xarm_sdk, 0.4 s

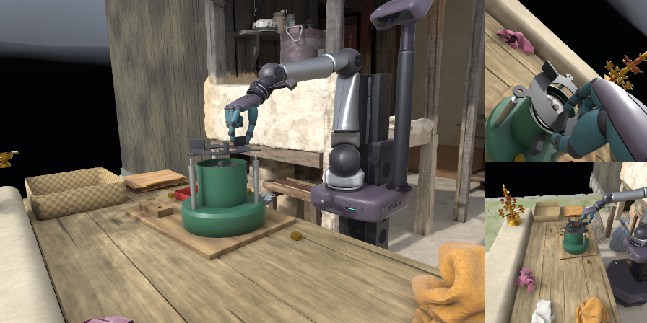R 541 -22 237, 25 2 -97, 97 6 25, 25, tips 15 19 124, 15 73 125, 6 45 63, -10 43 56, -22 42 51. Base. Camera 1136 675 347, -64 -74 -19, -75 66 -4
arm.set_servo_cartesian([541.0, -22.3, 237.3, 165.5, -0.2, 93.8])
arm.set_gripper_position(225)
arm.move_thumb(15.4, 18.8, 124.2)
arm.move_index(14.8, 73.0, 125.4)
arm.move_middle(6.3, 45.3, 62.8)
arm.move_ring(-9.9, 43.1, 55.6)
arm.move_little(-21.8, 41.6, 50.6)
base.move(0.0, 0.0, 0.0)

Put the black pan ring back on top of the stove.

arm.set_servo_cartesian([542.1, -23.8, 231.2, 165.4, -0.1, 92.8])
arm.set_gripper_position(90)
arm.move_thumb(17.4, 42.1, 119.0)
arm.move_index(18.2, 50.0, 118.4)
arm.move_middle(6.3, 44.9, 63.2)
arm.move_ring(-10.1, 43.3, 55.5)
arm.move_little(-21.3, 41.1, 50.9)
base.move(-0.1, 0.0, 0.0)
